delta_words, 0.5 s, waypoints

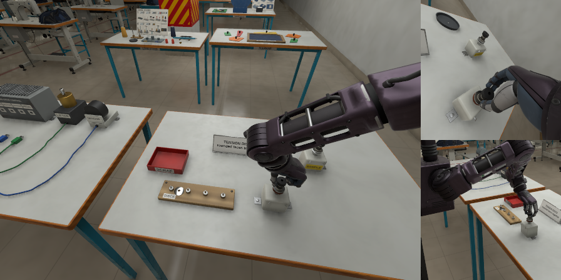R 196 429 308, 0 100 0, 97 0 22, 28, tips 12 19 105, 20 60 106, 5 60 105, -8 34 55, -18 33 50. Base. Camera 545, 0 67 74, 100 0 0

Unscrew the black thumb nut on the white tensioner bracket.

R up 1 ccw 21 close 22t500509498i500493499m500494499r500500500l500500500 B500500500
